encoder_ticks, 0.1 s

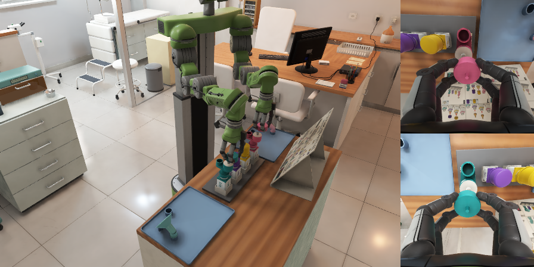R joints 14 49 48 13 125 141 3, 656 -346 228, 0 0 -100, -31 95 0, 30, tips 19 -22 145, 18 24 146, -18 23 145, -18 -23 145. L joints -30 37 54 27 104 165 63, 566 -79 231, 0 1 -100, -32 95 1, 29, tips 20 22 145, 18 -24 145, -18 -23 146, -18 22 146. Torso joints 742. Base. Camera 1348 -993 952, -68 48 -55, 58 81 -1
2210,2606,2593,2193,3472,3652,2080,30,19,-22,145,18,24,146,-18,23,145,-18,-23,145,1708,2471,2657,2359,3234,3924,2763,29,20,22,145,18,-24,145,-18,-23,146,-18,22,146,742,0,0,2048

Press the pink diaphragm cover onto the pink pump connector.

2210,2606,2594,2191,3471,3653,2079,15,17,8,131,26,-21,119,-10,-21,118,-10,21,119,1703,2491,2609,2393,3250,3910,2782,14,18,-10,129,18,21,119,-18,22,119,-18,-23,119,742,0,0,2048
